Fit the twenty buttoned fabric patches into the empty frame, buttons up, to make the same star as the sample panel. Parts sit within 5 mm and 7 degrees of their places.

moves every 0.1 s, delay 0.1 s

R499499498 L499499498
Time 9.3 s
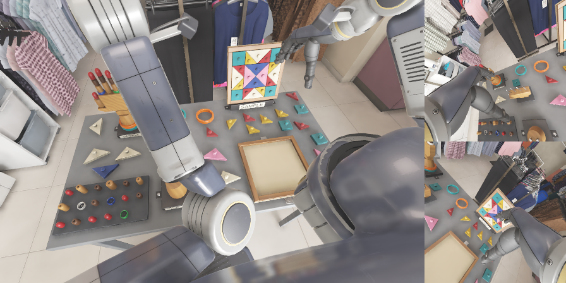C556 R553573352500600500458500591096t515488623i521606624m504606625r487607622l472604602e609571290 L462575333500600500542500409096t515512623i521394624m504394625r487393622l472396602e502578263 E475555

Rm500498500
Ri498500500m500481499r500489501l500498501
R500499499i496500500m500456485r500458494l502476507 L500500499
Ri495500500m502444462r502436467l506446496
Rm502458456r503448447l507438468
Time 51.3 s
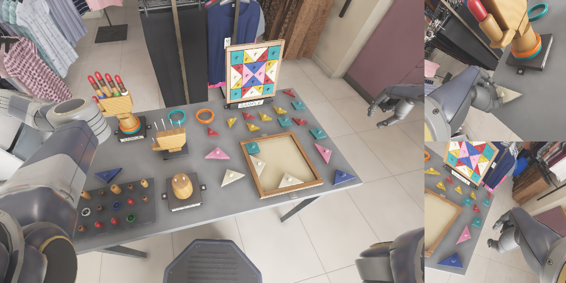C555 R618599335500600500486500599014t515526625i516567626m506544574r490540566l479540559e627549232 L377644366500600500455500411014t515473624i515433626m506457574r490460566l478461559e428578311 E502555

L500511499t500497501i500505500
L500506498i500506500
L500502499t500496500i500506499
Lt500495500i501507500
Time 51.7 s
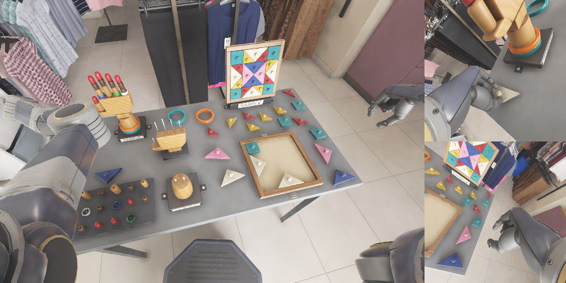C555 R618599335500600500486500599014t515526625i516567626m506544574r490540566l479540559e627549232 L377648366500600500455500411010t515471625i515436626m506457574r490460566l478461559e427580310 E502555

Lt500494500i501507500
hold
Lt500500499i501508499
Lt500501499i501508499
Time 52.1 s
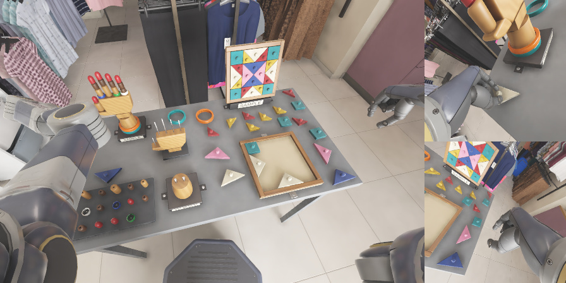C555 R618599335500600500486500599014t515526625i516567626m506544574r490540566l479540559e627549232 L377648366500600500455500411004t515468625i516442626m506457574r490460566l478461559e427580311 E502555

Lt500494499i500505499
Lt501487497i501507497m500500499r500500498l501500499
Lt501483496i502510496m500500497r500500497l501500497e499507498
Lt501484495i502512495e500515495
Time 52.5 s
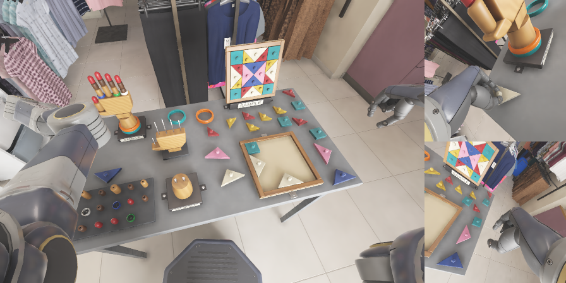C555 R618599335500600500486500599014t515526625i516567626m506544574r490540566l479540559e626549232 L377648366500600500455500411003t515468625i516444626m506457574r490460565l479461559e427581310 E502555

Lt501485496m500500497r500500497e499518494
Lt501486496m500500497r500500497l501499498e499518493
Lm500500497l501499498e498518492
Lm500500497r500500497l500499498e496517491
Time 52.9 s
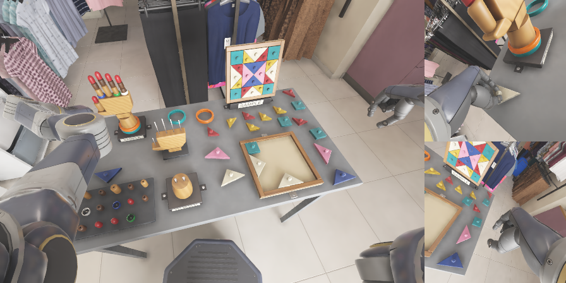C555 R618599335500600500486500599014t515526625i516567626m506544574r490540566l479540559e627549232 L377648366500600500455500411002t515467625i516444626m506457570r490460562l479461555e427588307 E502555

Le495516491
Lm500500497r500500497l500500498e495515491
Le494515490
L500495499m500500497r500499498l500499498
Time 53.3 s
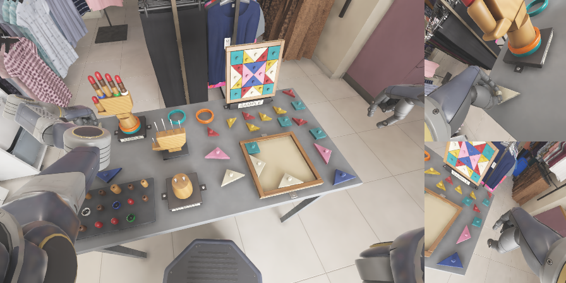C555 R618599335500600500486500599014t515526625i516567626m506544574r490540566l479540559e627549232 L377648366500600500455500411002t515467625i516444626m506457566r491460559l479460553e425595303 E502555

L500484499
L502471494500497500500
L505463484500491500500m500499498r499499499l500499499
L510466472500488500500
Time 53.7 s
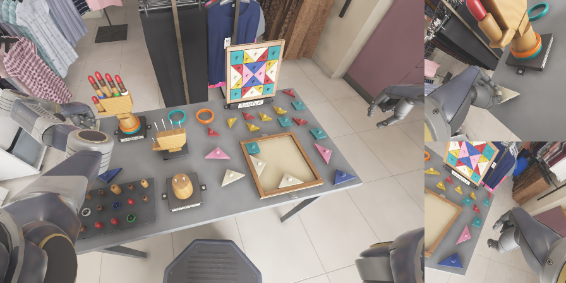C555 R618599335500600500486500599014t515526625i516567626m506544574r490540566l479540559e627549231 L378639364500600500459500409002t515467625i516444626m507456564r491459557l479459552e430595304 E502555

L515473463500486500500
L521480459499484499500r500499499
L528485461499484499500
L536489465499484500500
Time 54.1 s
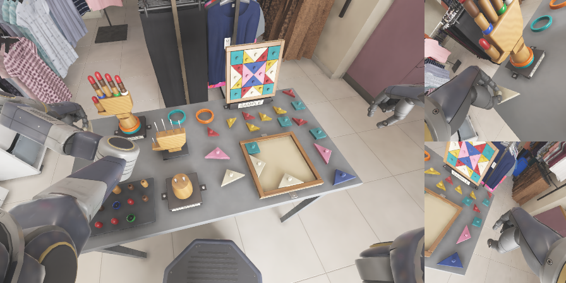C555 R618599335500600500486500599014t515526625i516567626m506544574r490540566l479540559e627549232 L386628349500600500480500402003t515467625i516444626m507455563r490458556l478458551e446604301 E502555

L542492468500483499500
L546495472500482499500e550519473
L548497475499482499500e550517467
L549498478499482499500e547516459
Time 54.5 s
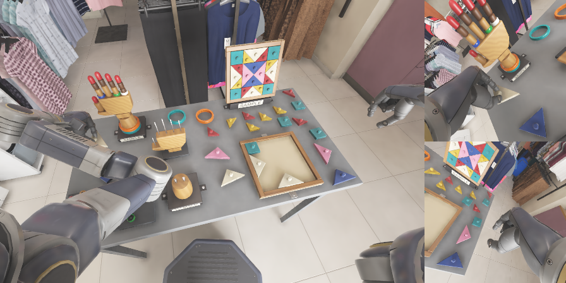C555 R618599335500600500486500599014t515526625i516567626m506544574r490540566l479540559e626549232 L405625336500600501506501400003t515467625i516444626m507455563r490458556l478458551e468613288 E502555

L549498480499482499500e543515452
L550499482499483500500e538513447
L550499484499483500500e532510443
L551499487500484499500e525506444
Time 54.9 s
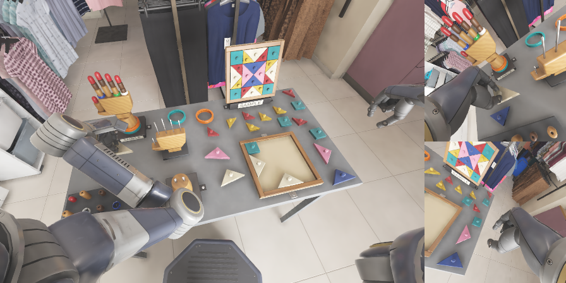C555 R618599335500600500486500599014t515526625i516567626m506544574r490540566l479540559e626549232 L427624328500600500533500406003t515467625i516444626m507455563r490458556l478458551e484619265 E502555

L552500490500485499500e520501448
L553502495499486499500
L554503500499487499500
L553503503500489500500
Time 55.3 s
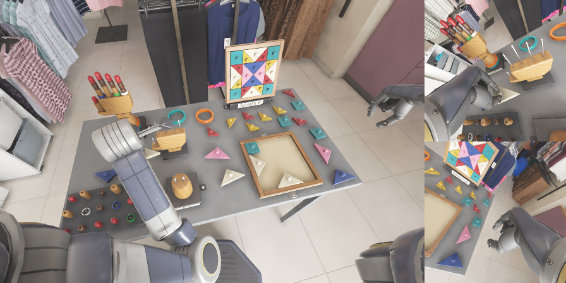C555 R618599336500600500486500599014t515526625i516567626m506544574r490540566l479540559e626549232 L450625324500600500554500416003t515467625i516444626m507455563r490458556l478458551e491618245 E502555

L553503504500490500500
L552503505500491499500
L552503506500493499500
L552504508500494499500e518484498
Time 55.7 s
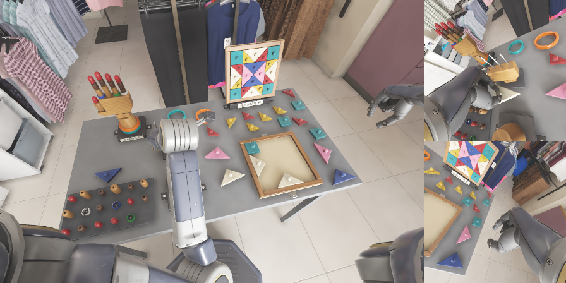C555 R618599336500600500486500599014t515526625i516567626m506544574r490540566l479540559e626549232 L473626327500600500565500424003t515467625i516444626m507455563r490458556l478458551e497614239 E502555

L551504509500495499500e518483501
L551504508500497500500e515484504
L550504508500497500500e514484507
L541506507e511488508
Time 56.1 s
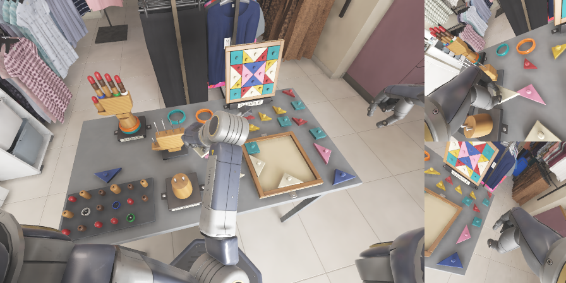C555 R618599336500600500486500599014t515526625i516567626m506544574r490540566l479540559e626549232 L497628330499600500570500429003t515467625i516444626m507455563r490458556l478458551e504607240 E502555

L527508505500499499500e506493506
L514506502
L504502500
hold
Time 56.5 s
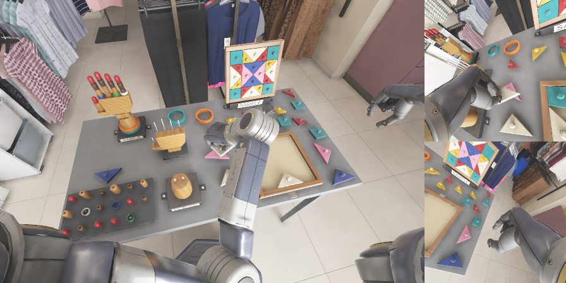C555 R618599335500600500486500599014t515526625i516567626m506544574r490540566l479540559e626549232 L508631332500600500571500430003t515467625i516444626m507455563r490458556l478458551e505605242 E502555

hold
B500499501
B501494503
B502485507
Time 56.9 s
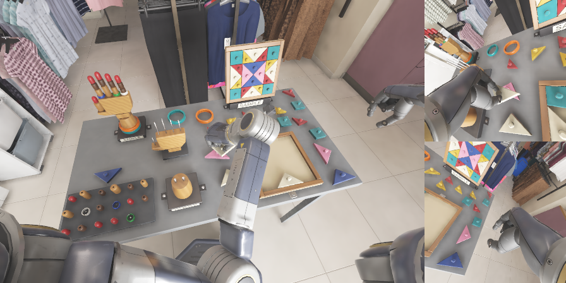C555 R618599335500600500486500599014t515526625i516567626m506544574r490540566l479540559e627549232 L508631332500600500571500430003t515467625i516444626m507455563r490458556l478458551e506605242 E502555

B504475512
B505467516
B506460520
B507453523
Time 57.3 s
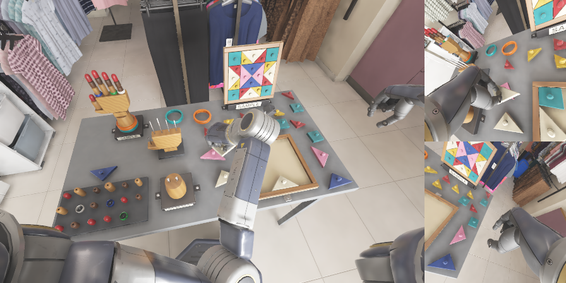C555 R618599336500600500487500599014t515526625i516567626m506544574r490540566l479540559e629549234 L508631333500600500571500430003t515467625i516444626m507455563r490458556l478458551e508605242 E502555

B508448525
B509445527
B510444528
B510443528
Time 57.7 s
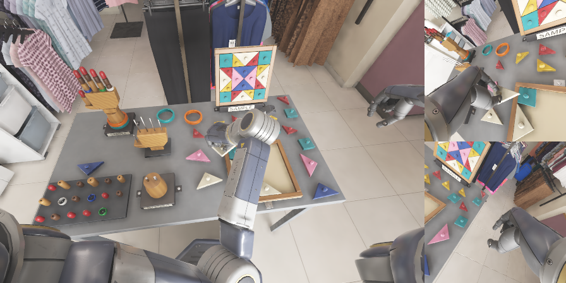C555 R618599336500600500487500599014t515526625i516567626m506544574r490540566l479540559e629549234 L508631333500600500571500430003t515467625i516444626m507455563r490458556l478458551e508605243 E502555

B509444528
Lt503486496r500499500 B508446527
B508451524
B507456521
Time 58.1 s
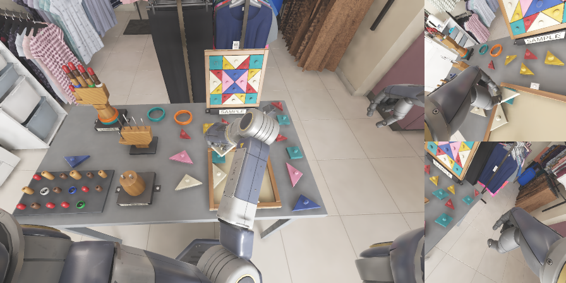C555 R618599336500600500486500599014t515526625i516567626m506544574r490540566l479540559e628549233 L507631332500600500571500430003t515467625i516444626m507455563r490457556l478458551e507605242 E502555

B506463518
B504470515
B503479511
B502488506
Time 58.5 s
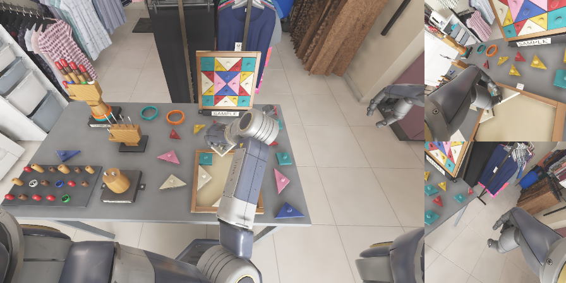C555 R617599335500600500486500599014t515526625i516567626m506544574r490540566l479540559e626548232 L507631332500600500571500430003t516467625i516444626m507455563r490457556l478458551e505605241 E502555

hold
hold
hold
hold
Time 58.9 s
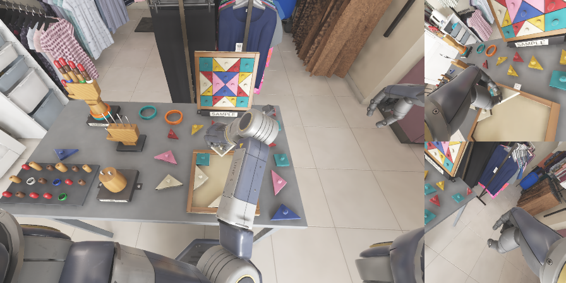C555 R618599335500600500486500599014t515526625i516567626m506544574r490540566l479540559e626549232 L507631332500600500571500430003t516467625i516444626m507455563r490457556l478458551e505605242 E502555

hold
hold
hold
Lt501486496
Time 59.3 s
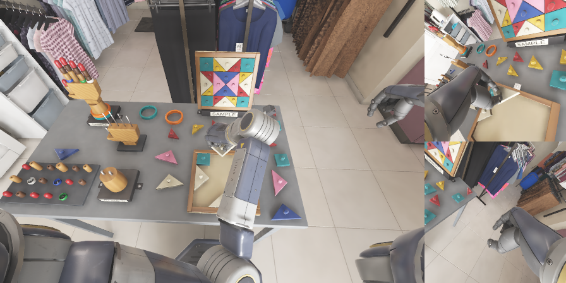C555 R618599335500600500487500599014t515526625i516567626m506544574r490540566l479540559e626549232 L508631332500600500571500430003t516467625i516444626m507455563r490457556l478458551e505605242 E502555

hold
hold
L502508498500501500500
L504517496
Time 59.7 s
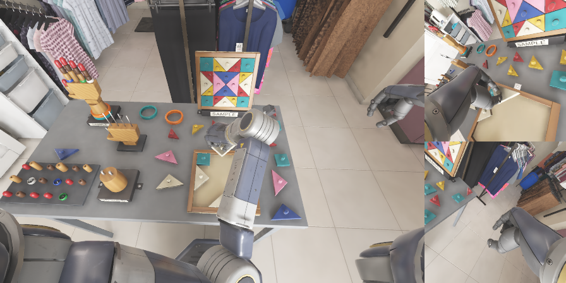C555 R618599335500600500486500599014t515526625i516567626m506544574r490540566l479540559e626549232 L508631332500600500571500430003t515467625i516443626m507455563r490457556l478458551e505606241 E502555

L504521495500501500500
L504521496500502500500
L502516498
L500509499
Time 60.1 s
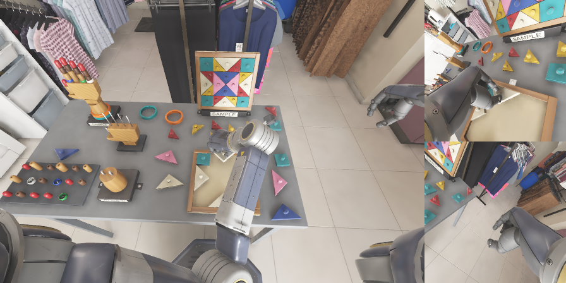C555 R618599335500600500486500599014t515526625i516567626m506544574r490540566l479540559e626549232 L510640331500600500569500428003t515467625i516443626m507455563r490457556l478458551e502609240 E502555

L499504499
hold
hold
hold
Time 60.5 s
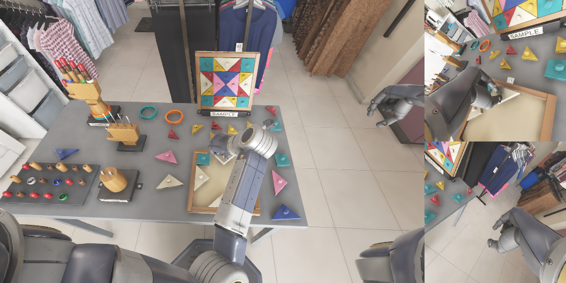C555 R618599335500600500486500599014t515526625i516567626m506544574r490540566l479540559e626549232 L510642331500600500569500428003t515467625i516443626m507455563r490457556l478458551e501610240 E502555

L499499499500499500500
L499501499500498500500
L499504499
L499507499
L499507500
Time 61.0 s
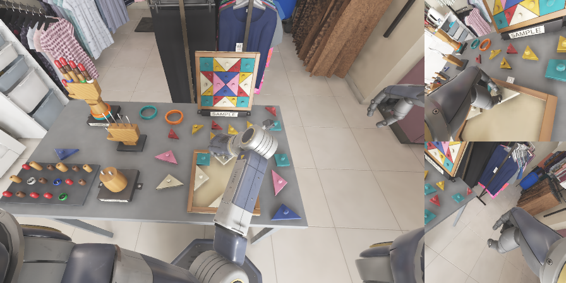C555 R618599335500600500486500599014t515526625i516567626m506544574r490540566l479540559e626549232 L510644331500600500571500429003t515467625i516443626m507455563r490457556l478458551e501610240 E502555

L499506501
hold
L498501500t501490497i502510497
L499501500t500497499i500503499
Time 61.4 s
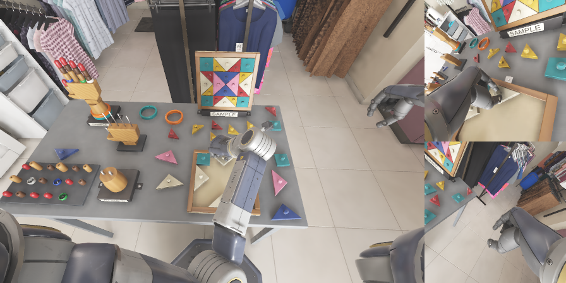C555 R618599335500600500486500599014t515526625i516567626m506544574r490540566l479540559e626549232 L510646332500600500571500429003t515467625i516443626m507455563r490457556l478458551e500611240 E502555

Lt500501500i500499500
Lt500502500i499498500
L499500499t500503500i499497500
Lt500504500i499496500
Lt500505499i499491499m500499503r500502503l500502504
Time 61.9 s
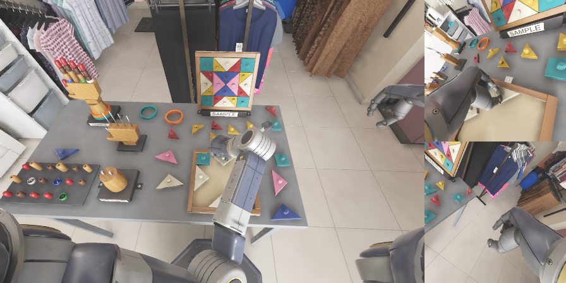C555 R618599336500600500486500599014t515526625i516567626m506544574r490540566l479540559e626549232 L510646332500600500571500429008t515471625i516441626m507455563r490457556l478458551e500611240 E502555

Lt500502500i499490499m500501504r500501503l500501503
Li499491499m500501508r500502507l501502506
L499498499t500501500i500497500m500500505r500500504l500500503
L499490499i500500501m500499504r500500504l500500503
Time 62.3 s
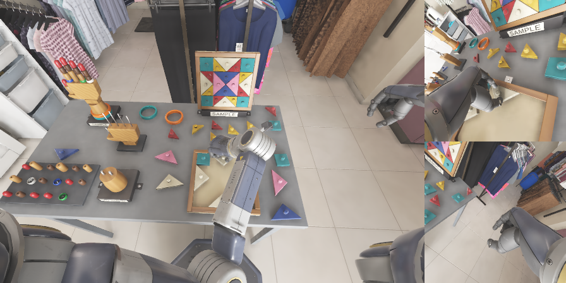C555 R618599335500600500486500599014t515526625i516567626m506544574r490540566l479540559e626549232 L510646332500600500571500429015t515473625i515431625m507456570r490459562l479460556e500611240 E502555

L501482499501503500500t500501500i500502501m500500502r500500502l500500502e507493499
L508480500500513500500i500502500m499500502
L516482499500523500500m499500502r500500502
L522488499500528500500m500500502r500500502l500500501
